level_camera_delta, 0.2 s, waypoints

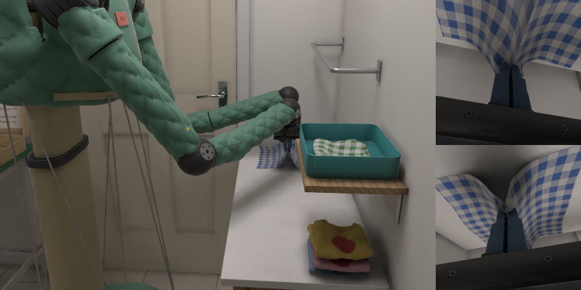R 271 614 1621, 8 91 42, -99 2 15, 2. L 301 615 1822, 8 91 41, -99 2 14, 2. Base. Camera 1477, -1 34 94, 100 2 0

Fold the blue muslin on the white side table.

R499476498500495502499 L499475500501496502499 B500500500
